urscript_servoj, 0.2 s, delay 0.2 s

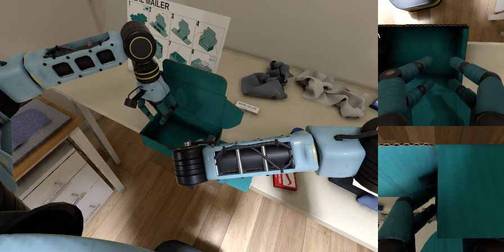R joints 86 -1 -109 106 44 -93 31, 421 60 808, 66 -9 -75, 14 99 0, 0, tips 19 -4 130, 19 8 130, -19 0 127, -19 -12 129. L joints 78 62 -75 111 92 -92 -51, 439 234 883, -2 -12 -99, 16 98 -12, 22, tips 18 20 130, 19 -18 130, -19 -18 130, -19 19 129. Torso joints 610. Base. Head 20 52. Camera 122 27 1303, 58 21 -79, 34 -94 0
servoj([1.4983, -0.0177, -1.9093, 1.8425, 0.7675, -1.6264, 0.5481]) # right
rq_move(255) # right
set_thumb([0.019, -0.004, 0.130]) # right
set_index([0.019, 0.008, 0.130]) # right
set_middle([-0.019, 0.000, 0.127]) # right
set_ring([-0.019, -0.012, 0.129]) # right
servoj([1.3589, 1.0837, -1.3106, 1.9447, 1.5970, -1.6022, -0.8851]) # left
rq_move(205) # left
set_thumb([0.018, 0.020, 0.130]) # left
set_index([0.019, -0.018, 0.130]) # left
set_middle([-0.019, -0.018, 0.130]) # left
set_ring([-0.019, 0.019, 0.129]) # left
set_torso([0.610])
set_base([0.000, 0.000, 0.0000])
set_head([0.3507, 0.9071])

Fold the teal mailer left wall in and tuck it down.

servoj([1.4936, -0.0206, -1.9164, 1.8334, 0.7647, -1.6221, 0.5486]) # right
set_thumb([0.020, 0.024, 0.109]) # right
set_index([0.018, -0.033, 0.094]) # right
set_middle([-0.020, -0.033, 0.097]) # right
set_ring([-0.020, 0.025, 0.101]) # right
servoj([1.2409, 1.0530, -1.3995, 1.9344, 1.5356, -1.3930, -0.8787]) # left
rq_move(188) # left
set_thumb([0.018, 0.023, 0.131]) # left
set_index([0.019, -0.023, 0.131]) # left
set_middle([-0.019, -0.024, 0.131]) # left
set_ring([-0.019, 0.023, 0.131]) # left
set_base([0.000, 0.000, -0.0003])
